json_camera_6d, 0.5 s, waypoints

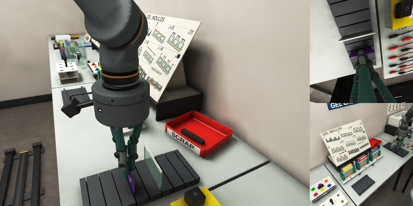R -64 142 430, -2 88 47, 81 29 -51, 8. Base. Camera 399, 2 -88 -47
{"arm": {"position": [-0.064, 0.142, 0.430], "rotation": [0.586, -0.365, 0.724, 0.810, 0.291, -0.509], "gripper": 0.008}, "base": [0.000, 0.000, 0.000]}

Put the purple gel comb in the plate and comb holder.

{"arm": {"position": [-0.064, 0.145, 0.432], "rotation": [0.585, -0.366, 0.724, 0.810, 0.291, -0.509], "gripper": 0.001}, "base": [0.000, 0.000, 0.000]}
